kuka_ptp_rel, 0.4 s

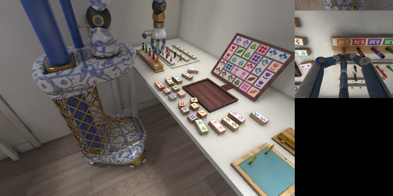R joints 14 20 14 137 -11 24 -52, 371 -6 910, 1 1 -100, 49 87 1, 6, tips 0 -11 146, 10 5 146, -9 5 146. Torso joints 578. Base. Camera -57 -796 1312, 31 69 -65, 91 -42 -2

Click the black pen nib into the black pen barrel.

PTP_REL {A1 -0.05, A2 -0.94, A3 0.76, A4 -1.23, A5 0.83, A6 2.18, A7 -0.08}
GRIP(20.1)
SET_thumb({thumb_x 0.0, thumb_y -7.9, thumb_z 0.3})
SET_index({index_x 6.4, index_y 2.8, index_z 0.2})
SET_middle({middle_x -6.4, middle_y 3.8, middle_z 0.2})
